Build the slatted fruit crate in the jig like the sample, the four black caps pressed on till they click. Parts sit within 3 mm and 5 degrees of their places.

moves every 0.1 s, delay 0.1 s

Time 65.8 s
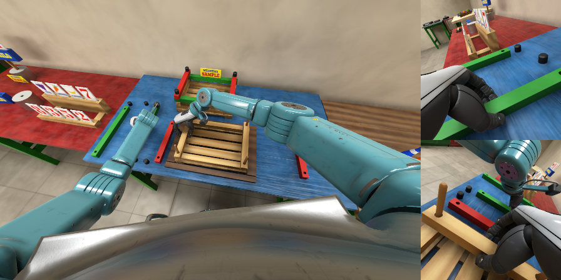C558 R469633342495597478402499520033t516522624i522569625m504570625e547568306 L415645366506591542599500486023t515473625i521435626m504435626e426594270

Lt501484495i500510497m500505498
R500498499i499501500 Lt501484496i500511497m500507498
R500487500500502501500
R502477501500505503500
R506473505500510506500 Lt501484495m501506498
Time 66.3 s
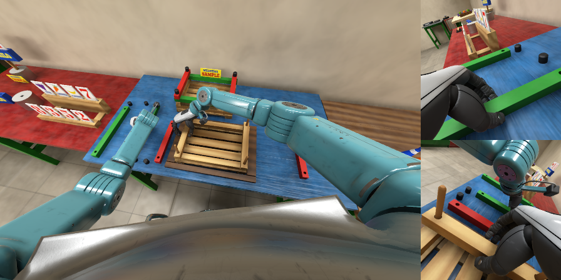C558 R469629343493597477403498522036t515521624i521572625m504572625e551567307 L415645365506591542599500486021t515472624i521436625m504435625e426594270

R510473508500514508500
R514476511501517510500e539495501
R518480513501517510500e539496498 L500498500
R522484515501517510500e537499496 L500487500500503500500
R523488515502517510500 L500473500500506500500
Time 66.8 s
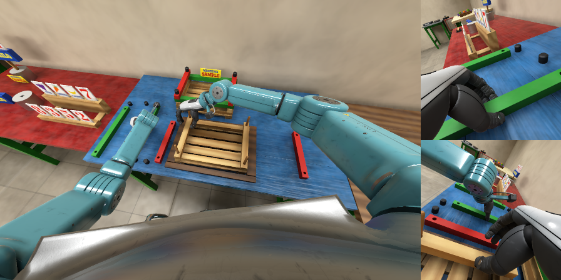C558 R475616348473595484414483548036t515521624i521572625m504572625e571565307 L415644365506591542599500485021t515472624i521436626m504435625e425595269

R525490515502517509500 L502459499500511500500e478499492
R526490515502517509500t500498500i500503500m500502500 L505451497500515500500e473497492
R527492515503517508500 L509449493500518499500e475497492
R528494514503518507500i500502500m500502500 L513450491500519499500e480497493
R529494514503518507500 L519452488500519500500e483495496
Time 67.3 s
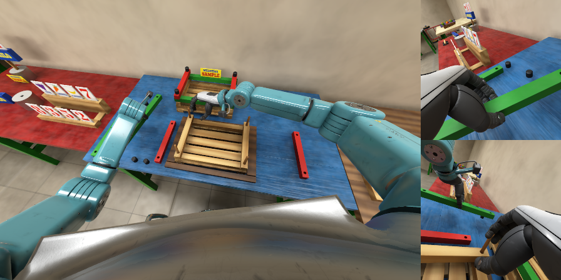C558 R488611357455589501437468571040t515519624i521575625m504574625e587568300 L419621363517590539592500461021t515472624i521436626m504435625e414594265

R530494515503518507500 L524455485500518500500
R531494515503519506500 L529460482500518500500
R533495514503519505500 L532464480499519500500
R535496514502519504500 L536469478499519500500
R536496514502519503500 L539474476500518500500
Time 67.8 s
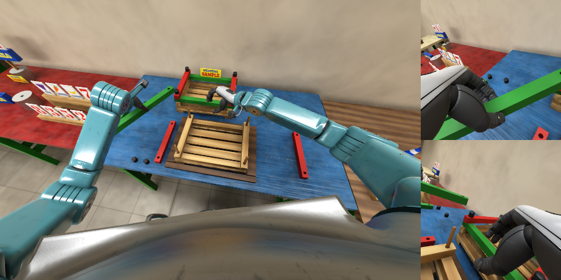C558 R505608365449583522468458585041t515519624i521575625m504575625e594579287 L433599353528591531574500433021t515472624i521436626m504435625e409592265

R537496514501520502500 L541479475500518500500
R538495513500520501500 L542483474499519499500t502484496e502500502
R539495513499519501500 L544488473499519499500e504500502
R541495513497519501500 L545492473500518500500e508502502
R543495512495519501500 L546495472500518500500
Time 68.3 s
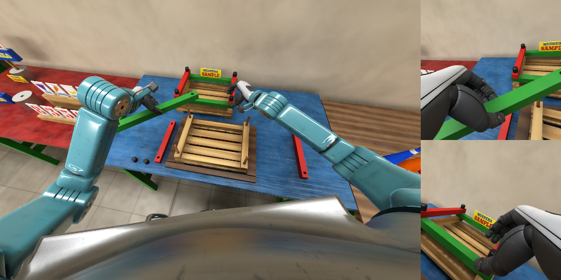C558 R526605373457582539502458591041t515519624i521575625m504575625e597585279 L456590339537591520547500412021t516472624i521436626m504435625e412593265

R544496512494519501500 L545499472499518500500
R544496511493518501500e508493501 L544503473499519499500
R544496510491517501500 L544507473500519499500
R545495510490516502500 L544511473500518500500
R545494509489516503500 L543515474500518500500
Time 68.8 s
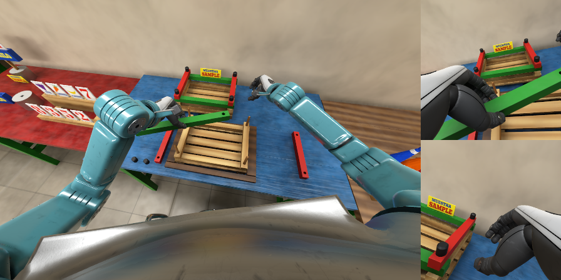C558 R551603378468586539534471590041t515519624i521575625m504575625e601581279 L480591323541591507515501401021t516472625i521436626m504435625e418596264

R546495508488515504500 L540522476500518499500
R545495507488514505500 L535527479499518499500
R542496506489513506500 L524530485499515500500
R537496505491511506500e507487505 L513528492500510500500
R526497502494508504500 L505518497500505500500
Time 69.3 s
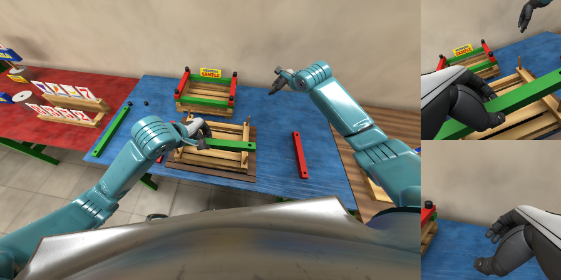C558 R574600381468590529558494581041t515519624i521575625m504575625e605575282 L497604311541591493484500401021t516472625i521436626m504435625e420600257

R516497501496505502500
R507500500
hold
R500500500
hold
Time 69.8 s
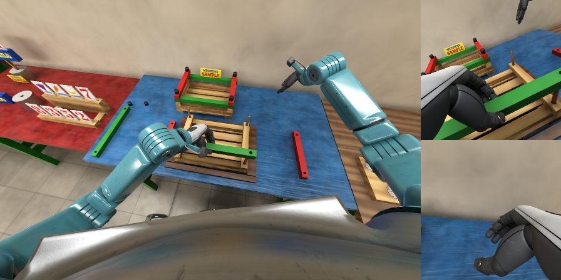C558 R581600382467591526563500578041t515519624i521575625m504575625e606573282 L498607311541591492482500402021t516472625i521436626m504435625e420600257

L499501500
L499504501
L498508502499501499500
L499510501
L499510501
L500509500
